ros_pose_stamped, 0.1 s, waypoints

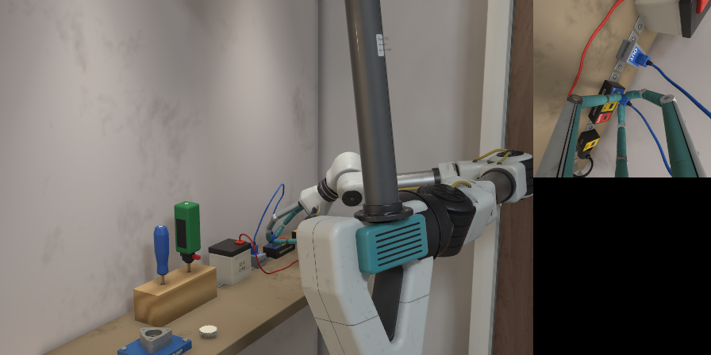R 666 -329 50, 68 26 -69, 68 15 72, 11, tips 0 -8 197, 12 6 198, -13 6 198. Base. Camera -611 755 590, 75 -62 -22, -64 -77 -2
pose: {position: {x: 0.6663, y: -0.3287, z: 0.0502}, orientation: {x: 0.559, y: 0.729, z: 0.335, w: 0.209}}
gripper: {position: 0.0114}
thumb: {thumb_x: 0.0000, thumb_y: -0.0082, thumb_z: 0.1968}
index: {index_x: 0.0122, index_y: 0.0062, index_z: 0.1983}
middle: {middle_x: -0.0130, middle_y: 0.0059, middle_z: 0.1980}
base: {forward: 0.0000, left: 0.0000, turn_left: 0.000}

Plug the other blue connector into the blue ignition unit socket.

pose: {position: {x: 0.6692, y: -0.3281, z: 0.0481}, orientation: {x: 0.560, y: 0.729, z: 0.335, w: 0.208}}
gripper: {position: 0.0002}
thumb: {thumb_x: 0.0000, thumb_y: -0.0085, thumb_z: 0.1970}
index: {index_x: -0.0076, index_y: 0.0029, index_z: 0.1912}
middle: {middle_x: 0.0091, middle_y: 0.0032, middle_z: 0.1902}
base: {forward: 0.0000, left: -0.0007, turn_left: 0.000}
